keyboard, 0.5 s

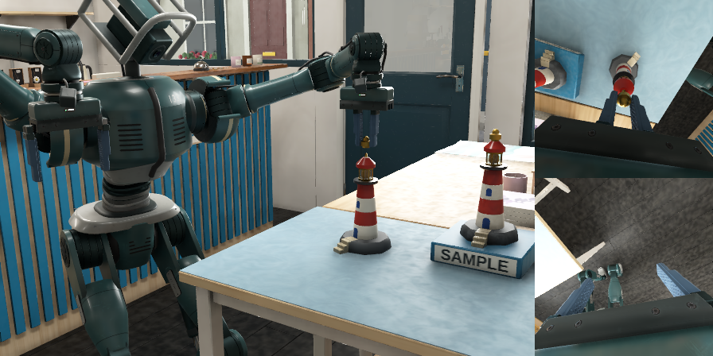R -351 223 1015, 0 100 0, -80 0 -59, 110. L 217 244 1324, 0 100 0, -85 0 52, 23. Base. Camera 497, -1 24 97, 100 3 0

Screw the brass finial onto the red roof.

L> f16 x23
